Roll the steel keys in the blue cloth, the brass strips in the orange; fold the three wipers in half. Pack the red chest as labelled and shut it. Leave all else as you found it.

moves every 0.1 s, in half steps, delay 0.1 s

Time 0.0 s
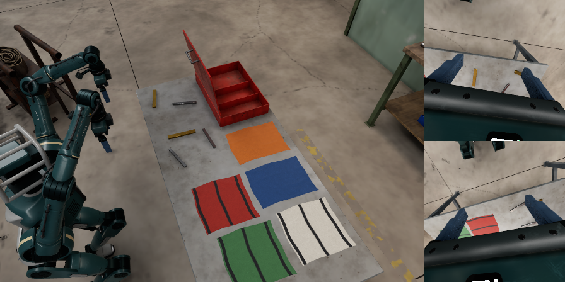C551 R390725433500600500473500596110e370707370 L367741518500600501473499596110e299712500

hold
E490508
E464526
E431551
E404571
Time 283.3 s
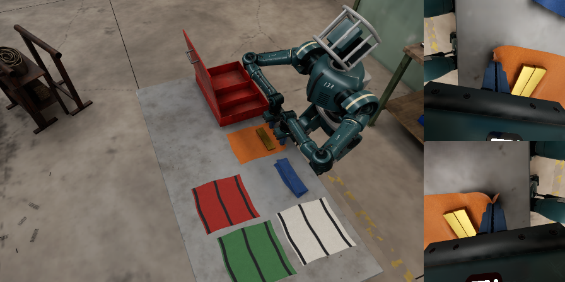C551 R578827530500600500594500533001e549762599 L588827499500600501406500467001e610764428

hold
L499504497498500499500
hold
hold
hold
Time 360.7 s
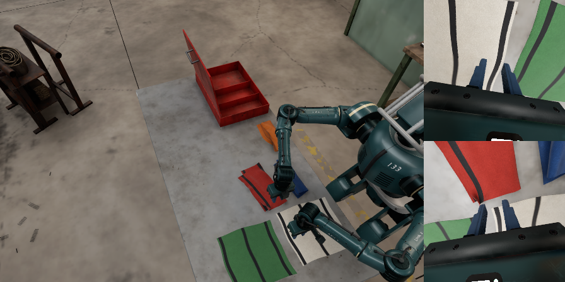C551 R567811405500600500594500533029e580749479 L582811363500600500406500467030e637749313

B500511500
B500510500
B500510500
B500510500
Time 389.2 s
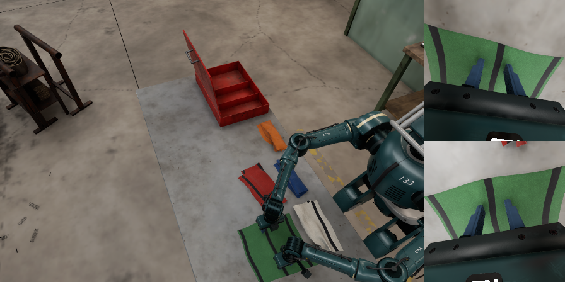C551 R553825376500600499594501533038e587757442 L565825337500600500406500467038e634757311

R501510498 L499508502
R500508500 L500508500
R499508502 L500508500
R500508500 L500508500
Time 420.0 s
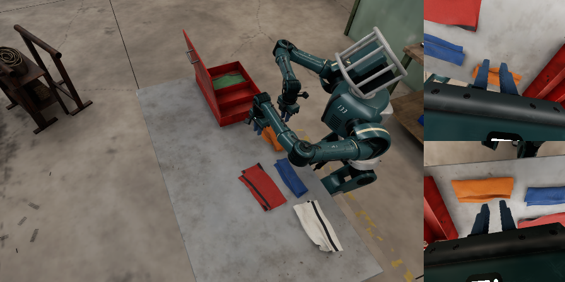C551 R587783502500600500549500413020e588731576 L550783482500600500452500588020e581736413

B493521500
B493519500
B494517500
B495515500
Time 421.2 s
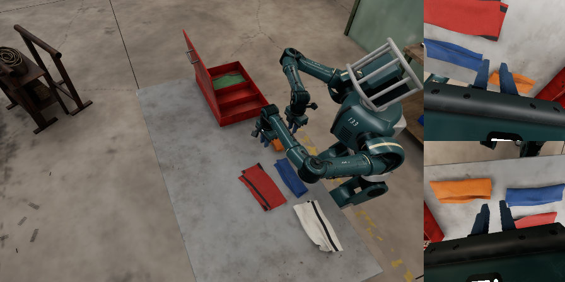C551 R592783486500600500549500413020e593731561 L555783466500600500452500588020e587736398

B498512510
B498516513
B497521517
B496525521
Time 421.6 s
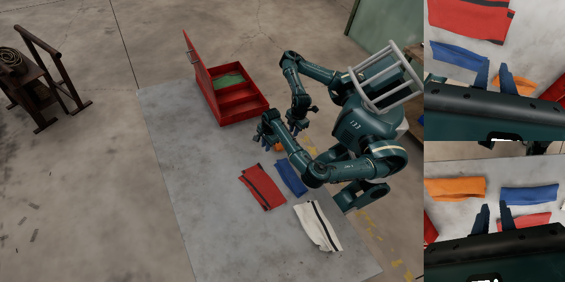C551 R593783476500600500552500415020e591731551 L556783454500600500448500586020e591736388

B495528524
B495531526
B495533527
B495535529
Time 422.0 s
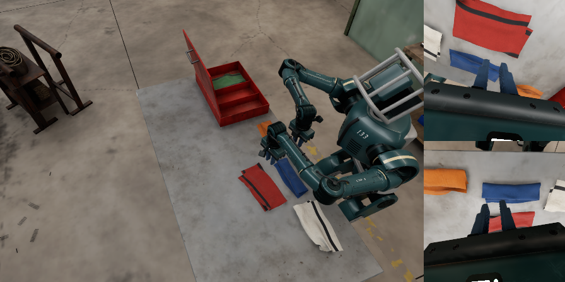C551 R595783459500600500558500418020e587731531 L560783434500600500442500582020e600736368

B494536530
B494536530
B494536530
B494535530
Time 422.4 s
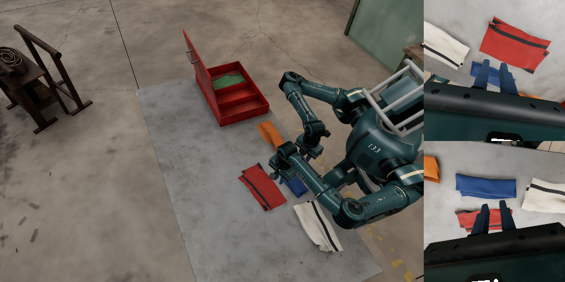C551 R600783433500600500566500425020e585731507 L568783405500600500434500575020e613736345

B495534528
B495531526
B496528524
B496525521
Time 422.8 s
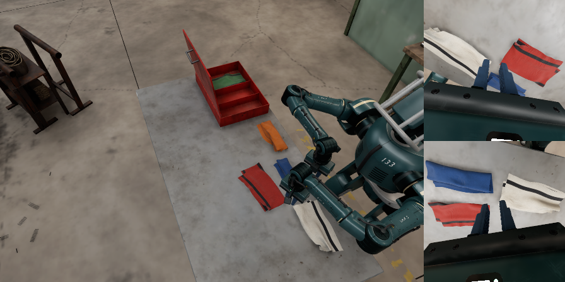C551 R605783415500600500571500430020e585731485 L575783384500600500429500570020e626736327

B497522518
B497518515
B498513511
B499508507
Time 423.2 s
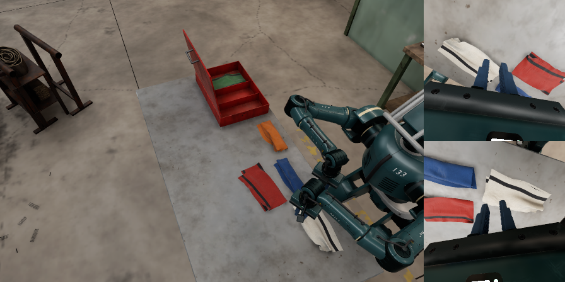C551 R610783401500600500575500434020e585731473 L582783369500600500425500566020e634736317

hold
hold
hold
hold
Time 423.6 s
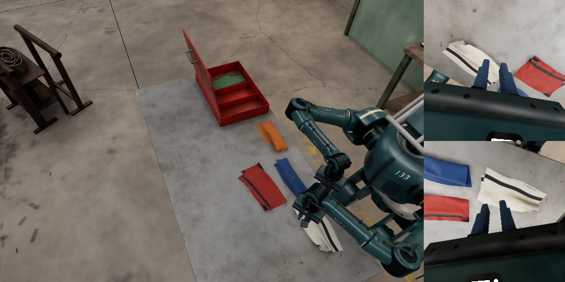C551 R610783400500600500575500434020e585731472 L582783368500600500425500566020e635736316

hold
R491504501500486500503 L510504491500486500503
R482508504500472500506 L521508482500472500506
R480512503500468500500 L525512477500468500500
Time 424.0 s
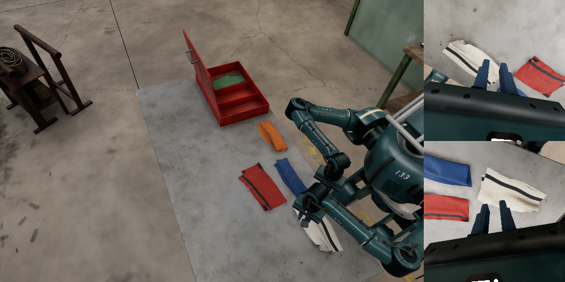C551 R609783401500600500580500440025e585732473 L584783367500600500420500560026e636736313

R480514501500468500503 L525514479500468500503
R481518500500468500500 L525518483501468498500
R479518499500468500503 L525520483501468498504
R480520497500468500500 L522520485500468500500
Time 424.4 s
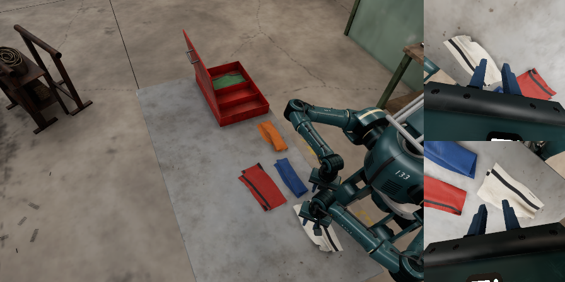C551 R604787401500600500593500464032e585736474 L590787362500600500407500536033e640738307

R480522497500468500504 L522520487500468500503
R482524498500468500500 L523524489500468500500e518502481
R480526495500468500500 L522526491500468500500
R480526495500470500500 L521526495500470500500
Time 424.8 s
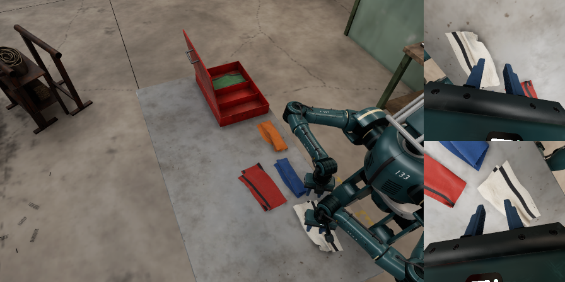C551 R600792400500600500599500485036e584740474 L594792360500600500401500515036e644740303

R483528494500472500504 L521528495501470498504
R484532492500472500500 L521532495501472498500
R483536489500472500500 L521536495500472500500
R483540489500472500500 L520540497500472500500
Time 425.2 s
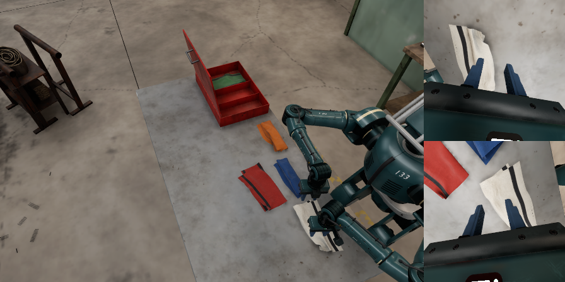C551 R595800398501600500599499510040e583745473 L600800359500600500401500490040e646743300

R483544488499472502504e498514493 L520542499500472500504
R481546487499472502500 L519544500500472500500
R485542488500474500500 L519544500500474500500
R490526492500484500500 L511526500500484500500e503508497
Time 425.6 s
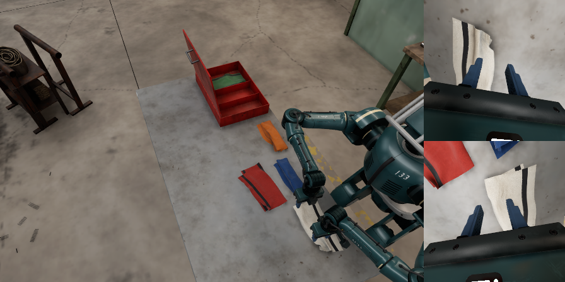C551 R592808396500600500596500529044e583749470 L603808358500600500404500471044e648748299

R497508497 L504508501e500498500
Le500496500
hold
hold
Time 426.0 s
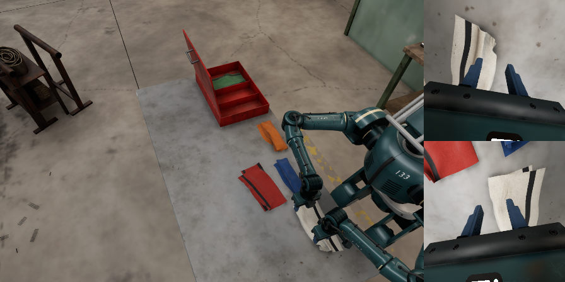C551 R591811395500600500594500533044e583750470 L604811359500600500406500467044e648747298

hold
hold
hold
R499500502 L498500499
hold
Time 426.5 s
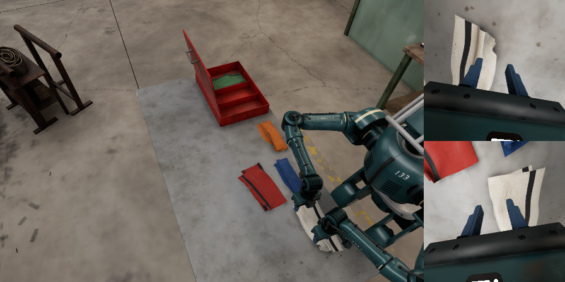C551 R591810395500600500594500533044e583749470 L604810359500600500406500467044e648747299

hold
hold
R499532502500500500486 L502534505500500500492
R497564503 L504566508
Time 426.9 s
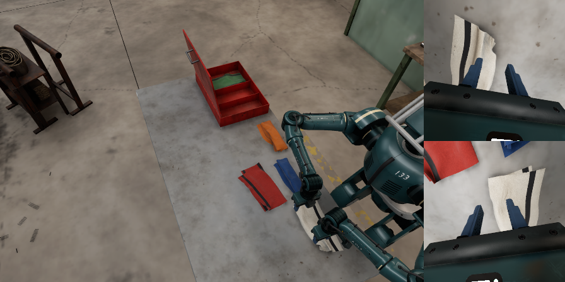C551 R591815396500600500594500533034e583751470 L604815359500600500406500467036e648749299

R497562503 L502562505500500500492
R500540500 L502540501500500500494
R502526501 L502526501
R500520500 L502520501
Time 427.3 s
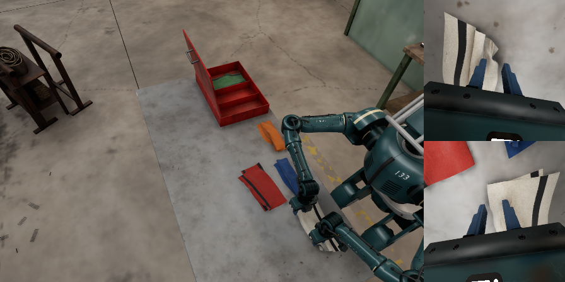C551 R591824396500600500594500533030e583756470 L605824360500600500406500467030e647754300

R500518500 L500516500
R500516500 L500514500
R500510500 L500510500
R500506500 L500508500
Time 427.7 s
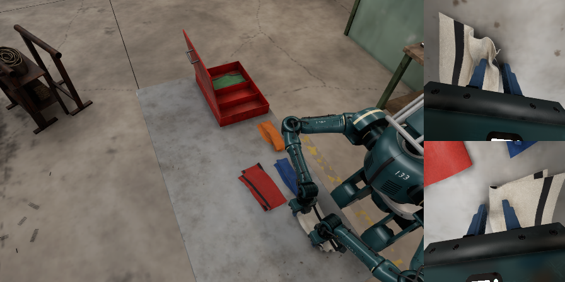C551 R591826396500600500594500533030e584758470 L605827360500600500406500467030e647756300

R500506500
hold
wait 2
R499506502500500500495 L500504500500500500495
hold
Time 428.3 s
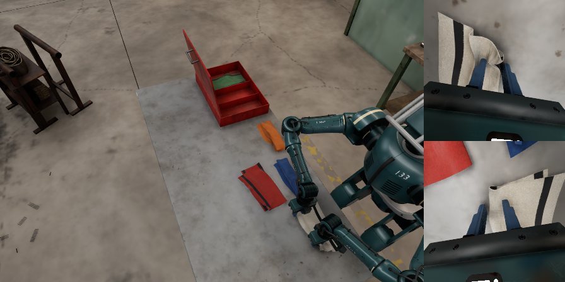C551 R591826396500600500594500533028e584758470 L605827360500600500406500467029e647756300

R502506501
R500506500500500500497
hold
hold
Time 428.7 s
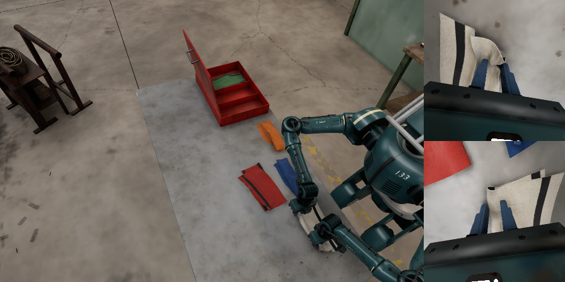C551 R591826396500600500594499533023e584758469 L605827360500600500406500467025e647756300

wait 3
R499504502500500500503
hold
hold
R500506500499500502497
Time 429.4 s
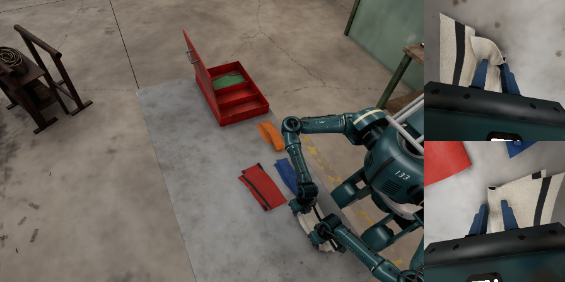C551 R591826396501600500594499533026e584758470 L605827360500600500406500467025e647756300

hold
hold
hold
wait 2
R499506502500500500503
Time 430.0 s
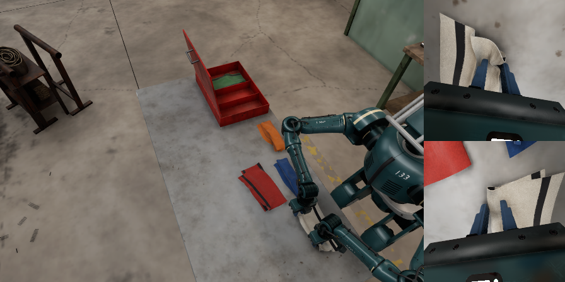C551 R591826396500600500594500533023e584758470 L605827360500600500406500467025e647756300

hold
hold
R500506500500500500497
hold
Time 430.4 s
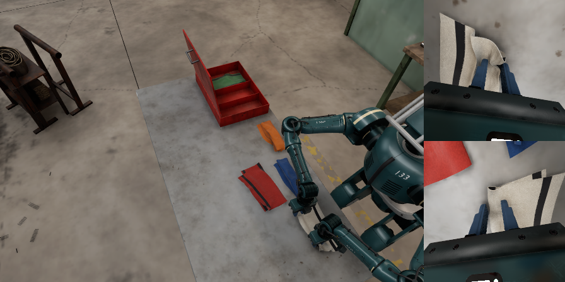C551 R591826396500600500594500533024e584758470 L605827360500600500406500467025e647756300

hold
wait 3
R499506502500500500503
hold
R499506502500500500497
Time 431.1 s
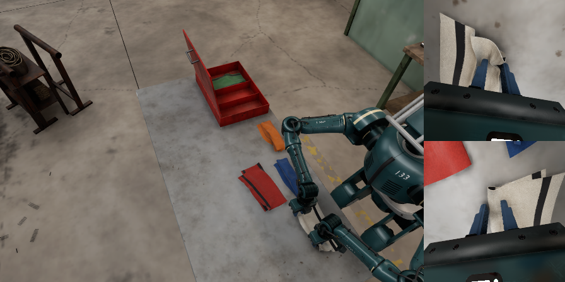C551 R591826396500600500594500533026e584758470 L605827360500600500406500467025e647756300

hold
hold
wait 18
R499506502500500500495 L498504499500500500492
hold
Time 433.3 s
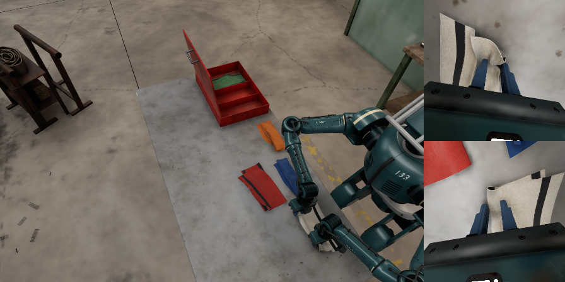C551 R591826396500600500594500533023e584758470 L605827360500600500406500467025e647756300

hold
hold
R500504500500500500495 L501504498500500500496
hold
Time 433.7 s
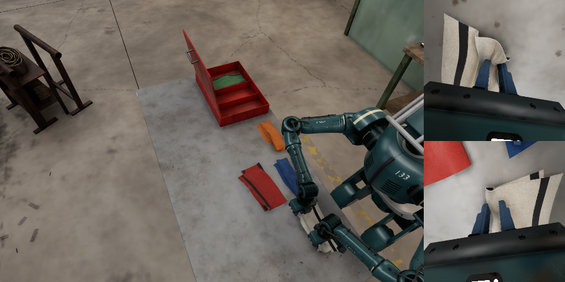C551 R591826396500600500594500533014e584758470 L605827360500600500406500467014e647756300

hold
hold
R499504502500500500495 L500504500500500500495
hold
hold
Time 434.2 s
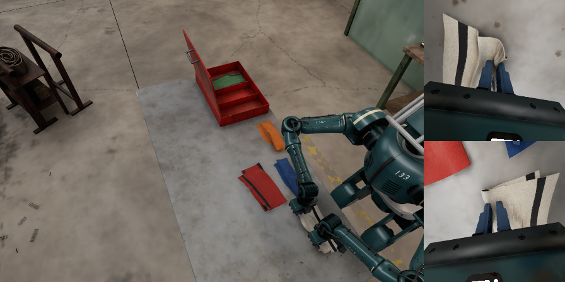C551 R591826396501600500594500533008e584758470 L605827360500600500406500467009e647756300

hold
R499504502500500500497 L501504498500500500497
hold
R500504500500500500507 L500506500500500500504
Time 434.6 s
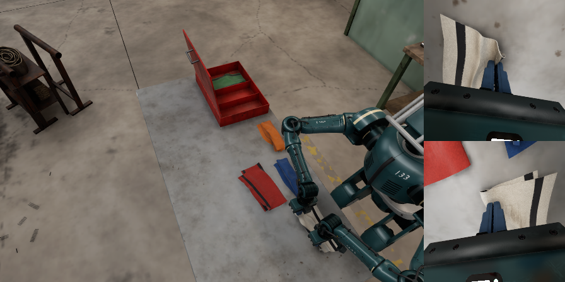C551 R591826396501600500594500533001e584758470 L605827360500600500406500467004e647756300

hold
hold
L500504500500500500497
R500500500500500500497 L500500500
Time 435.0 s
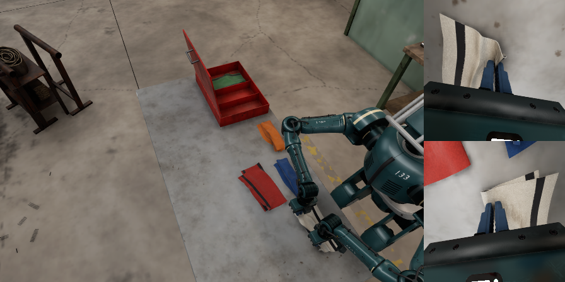C551 R591826396500600500594500533005e584758470 L605827360500600500406500467003e647756300

L500500500500500500505
hold
R500502500500500500509 L500502500500500500497
hold
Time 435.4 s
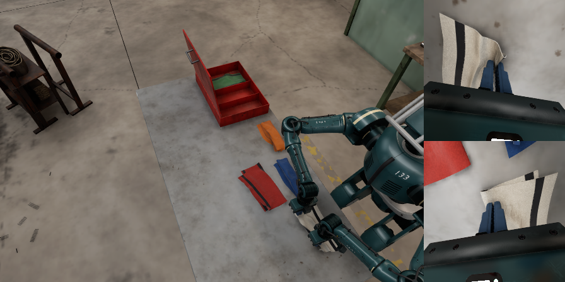C551 R591826396500600500594500533004e584758470 L605827360500600500406500467003e647756300

L500502500500500500505
L498502499500500500505
hold
L500500500500500500497
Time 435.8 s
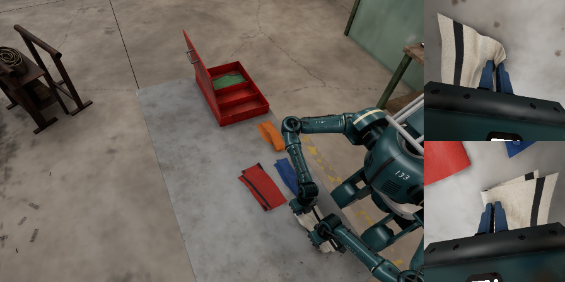C551 R591826396500600500594500533004e584758470 L605827360500600500406500467003e647756300

hold
L500502500500500500504
hold
R498498499501500498508
R496488501502500494500
R492478499503500491512
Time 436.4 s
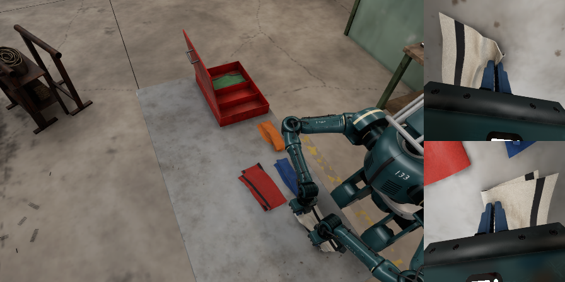C551 R591826396502600500594498533012e584758470 L605827360500600500406500467005e647756300

R492484497504500489500
R492496497504500489508
R494502498504500489500
R497504497503500491500
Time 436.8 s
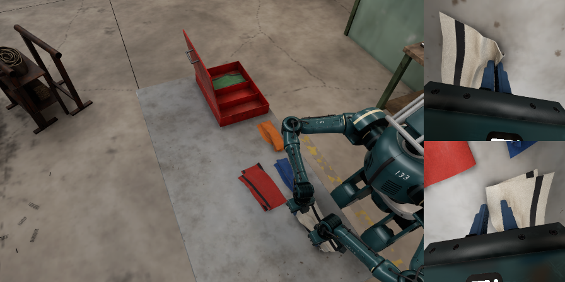C551 R589823395510599503594490533028e583758468 L605827360500600500406500467005e647756300

R499508497
R498512499
R497518501
R499520502
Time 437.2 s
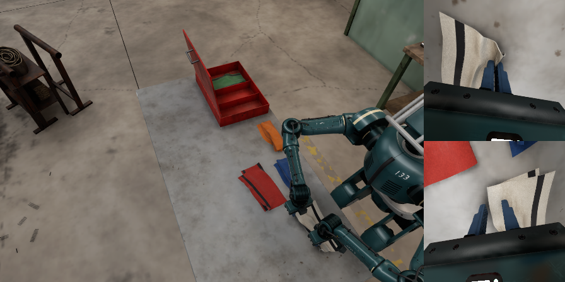C551 R589825395513599504593486533028e584760467 L605827360500600500406500467005e647756300

R500514500
hold
hold
R502510501501500498496
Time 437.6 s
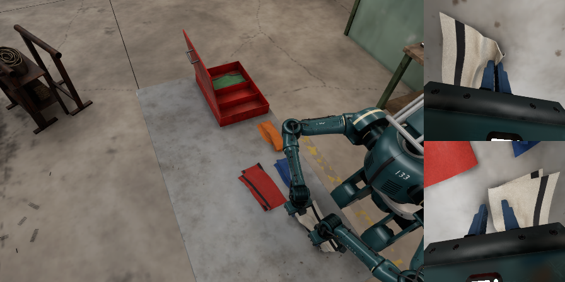C551 R589826395512599504593487533027e584760467 L605827360500600500406500467005e647756300

R504508501501500498492
R506508502
R509508503501500496493
R509508503502500494500
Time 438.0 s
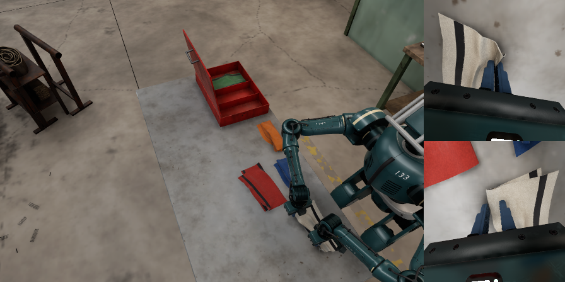C551 R589826395512599504594487533014e584760467 L605827360500600500406500467005e647756300

R509508503503500492497
R511508504503500491500
R511508504503500491495
R513508505505498493500
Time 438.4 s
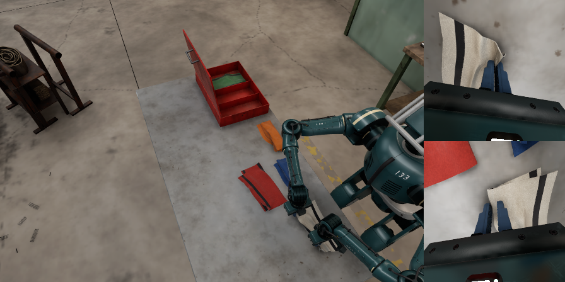C551 R590826395516599505593483532005e584761467 L605827360500600500406500467005e647756300

R511506504504498495497
R513508505502500494500
R511506504502500494500
hold
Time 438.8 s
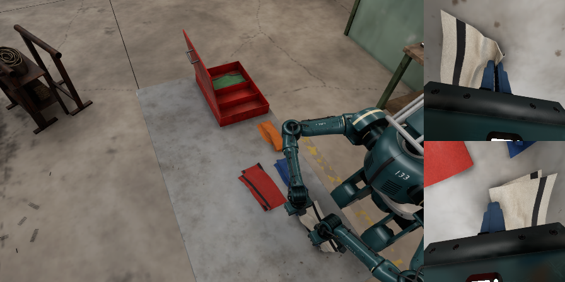C551 R591827396519598506593480532000e584761467 L605827360500600500406500467005e647756300

hold
hold
R504488501499500504510
R503468499497500509528
R503456486495500513500
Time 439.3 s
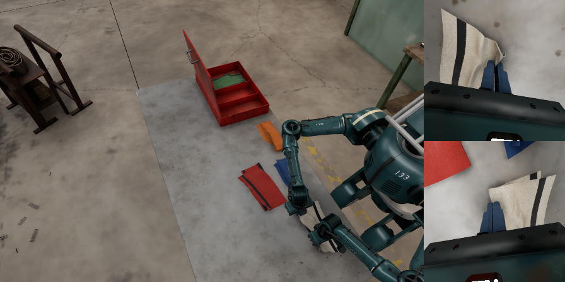C551 R591823396515599505593484533013e584759468 L605827360500600500406500467005e647756300

R507462475495500515523e497472484
R509478469495500513500e498476476
R510496472497500509500e499490478
R506502483
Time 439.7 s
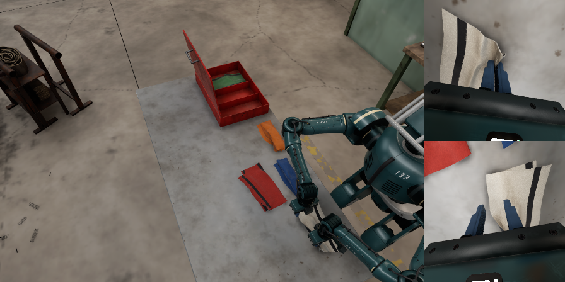C551 R593818390506600502594494533036e583755464 L605827360500600500406500467005e647756300

R502502494499500502500
hold
hold
hold
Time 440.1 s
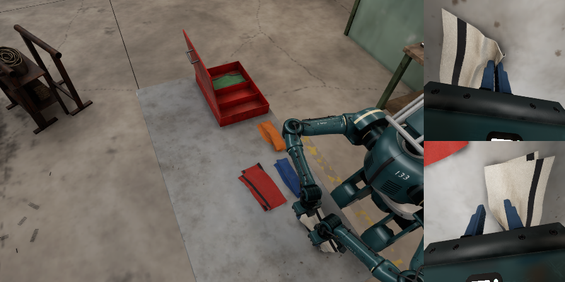C551 R594818389505600502594495533036e583755463 L605827360500600500406500467005e647756300

hold
R498524499500500500497
R496544499500500500497
R498540499
R499524502
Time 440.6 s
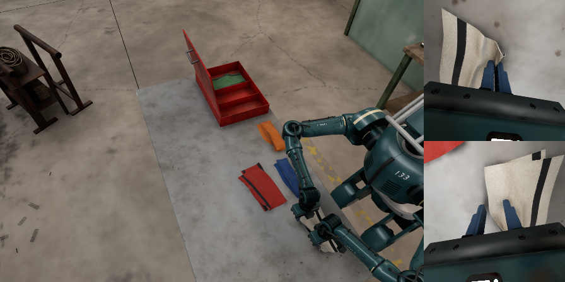C551 R593826389505600502594495533033e584758462 L605827360500600500406500467005e647756300

R500514500
R498508499
R500506500
hold
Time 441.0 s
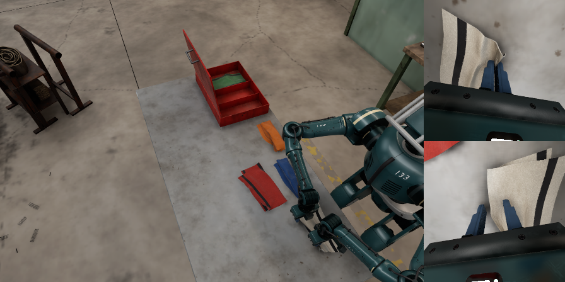C551 R593827389505600501594495533033e584759462 L605827360500600500406500467005e647756300

hold
R502506501499500504495
R506506502498500506500
R506506502499500504494
R508506503
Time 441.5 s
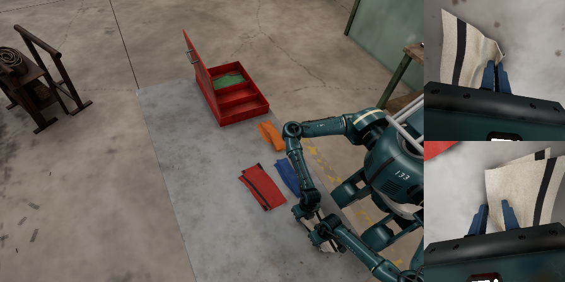C551 R594827389502600501594498533022e584759463 L605827360500600500406500467005e647756300

R505506504500500500492
R505506504500500500500
R503506503500500500495
R505506504500500500494
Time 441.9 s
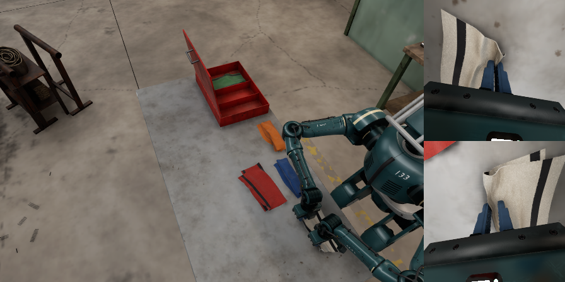C551 R595827390502600500594498533011e584759463 L605827360500600500406500467005e647756300

R505506504500500500496
R508506503
R507508505502500501497
R507508505
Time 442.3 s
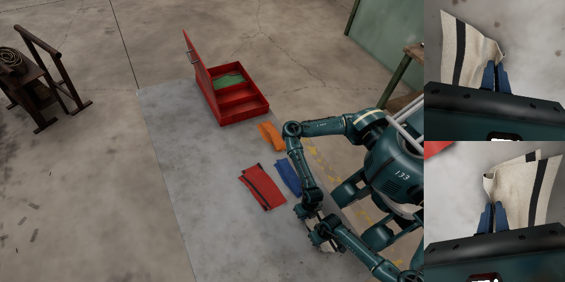C551 R596826390501600500594499533003e584759464 L605827360500600500406500467005e647756300

hold
hold
R501504504503504499497 L501494498500504500497
R501498504502506501500 L503488499500506500500
